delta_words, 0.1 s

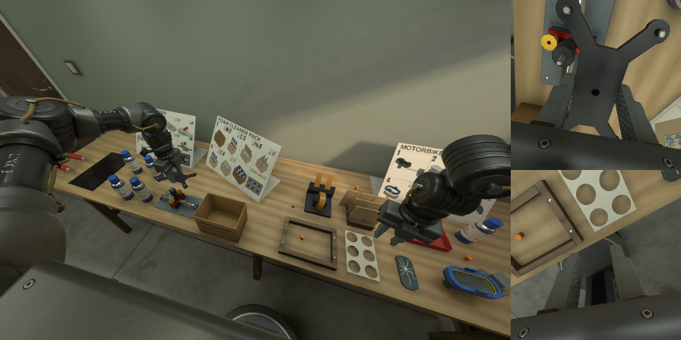R 371 483 207, 0 100 0, 83 0 -56, 31. L -350 563 515, 0 100 0, 29 0 96, 44. Base. Camera 725, 0 71 70, 100 0 0

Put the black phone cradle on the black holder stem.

R right 0 L left 7 down 2 near 12 tipaway 0 close 10 B500500500
